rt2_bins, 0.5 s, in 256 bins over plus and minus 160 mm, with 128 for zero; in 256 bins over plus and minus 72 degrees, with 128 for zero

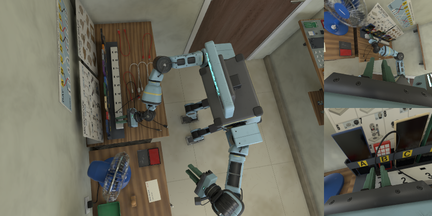R 717 -26 71, 93 -9 -35, -10 -99 0, 15. L 430 345 430, 39 -75 -53, -35 -66 67, 22. Base. Camera 669 304 1436, -17 -25 -95, -97 22 11

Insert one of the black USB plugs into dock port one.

0 128 128 120 128 128 128 255 128 128 128 128 128 128 204 128 128 128
